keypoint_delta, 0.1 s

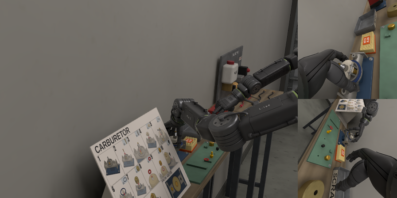R 346 549 1691, -31 91 28, -78 -8 -62, 72, tips 13 -3 104, 20 82 105, 5 82 105, -9 34 55, -18 33 50. L 135 593 1499, 2 100 2, 34 1 -94, 72, tips 12 3 104, 20 -82 105, 6 -82 105, -8 -34 52, -18 -34 47. Base. Camera 661, 1 27 96, 100 -5 0

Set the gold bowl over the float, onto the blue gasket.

R523526537502499502508506493t500500500i500500500m500500500r500500500l500500500 L500490500501500496498500504t500501500i500501500m499500500r500501502l500501502 B500500500
